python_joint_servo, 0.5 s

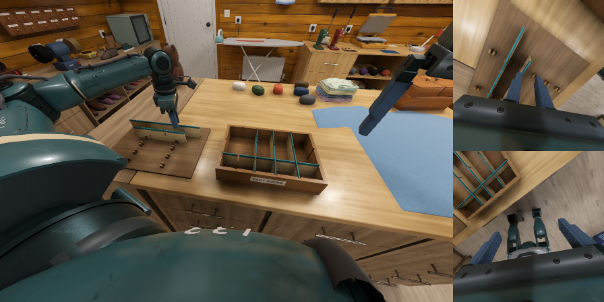R joints 128 32 -90 105 -53 101 -104, 350 -97 330, 0 0 -100, 0 -100 0, 110. L joints 83 82 -78 100 90 -96 -31, 403 456 120, 0 0 -100, -76 -65 0, 24. Torso joints 408. Base. Head 32 46. Camera 98 42 457, 59 36 -72, 52 -85 0
right.servo_j([2.233, 0.563, -1.568, 1.832, -0.930, 1.754, -1.809])
right.gripper.move(0.110)
left.servo_j([1.448, 1.425, -1.353, 1.753, 1.573, -1.668, -0.538])
left.gripper.move(0.024)
torso.move(0.408)
base.move(0.000, 0.000, 0.000)
head.move(0.551, 0.801)

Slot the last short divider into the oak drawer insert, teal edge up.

left.servo_j([1.393, 1.540, -1.349, 1.598, 1.568, -1.619, -1.120])
